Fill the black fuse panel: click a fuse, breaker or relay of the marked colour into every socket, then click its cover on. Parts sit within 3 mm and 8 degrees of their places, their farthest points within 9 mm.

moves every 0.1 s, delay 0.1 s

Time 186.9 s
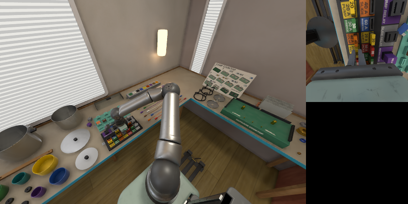C544 R443683351500600501436500577018e525587359

hold
hold
hold
R500493500
R497487501499502500500
R483488507499512499500
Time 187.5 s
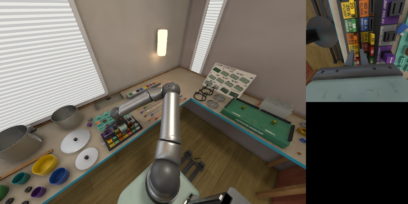C544 R443680352500600500437500578018e525585359

R467492515499523498522e470504505
R454496520498532497500
R447499523498538497500
R442501524498540496500e442513500
R442501524499541496500e441517497
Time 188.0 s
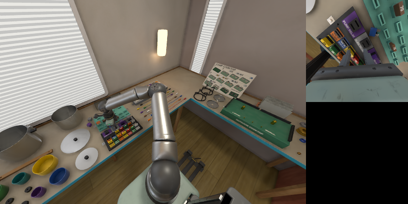C544 R418678363505600495495506600040e500589360

R443501524500540495500e439518492
R444501524500539495500e437520487
R448502522501537495500e440523483
R454502521501533495500
R462503517501527496500
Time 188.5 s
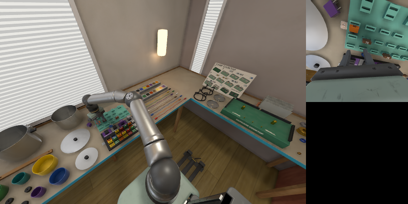C544 R388679375510599489562503578040e466602352

R471503513501520496500
R484502508501512498500
R494502503
hold
hold
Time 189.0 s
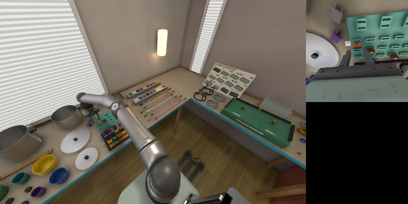C544 R380679379511599487577500564040e453608345

hold
hold
R500510500
R500520500
R500521500
R500515500
